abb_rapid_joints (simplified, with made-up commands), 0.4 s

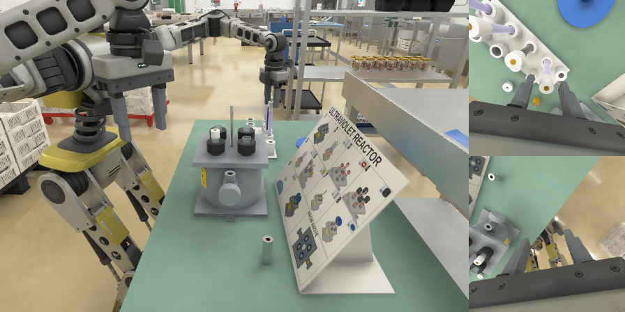R joints 108 70 -79 114 -72 112 74, 356 -310 331, 0 0 -100, -43 -90 0, 58. L joints 115 61 -121 94 -79 80 -106, 458 355 190, 0 0 -100, 71 -70 0, 42. Torso joints 372. Base. Camera 641 -725 523, -26 85 -45, 96 29 1
T_ROB_R: MoveAbsJ [107.6,69.6,-79.4,113.7,-72.3,111.9,73.5], v10, fine, tool0;
T_ROB_R: g_MoveTo 58.0;
T_ROB_L: MoveAbsJ [114.7,60.8,-121.1,93.8,-78.8,80.3,-105.9], v10, fine, tool0;
T_ROB_L: g_MoveTo 42.4;
Set_torso [372.4];
Set_base [0.0,0.0,0.0];

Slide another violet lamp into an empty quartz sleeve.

T_ROB_L: MoveAbsJ [114.7,61.2,-121.0,94.2,-78.9,80.2,-105.8], v10, fine, tool0;
T_ROB_L: g_MoveTo 0.0;
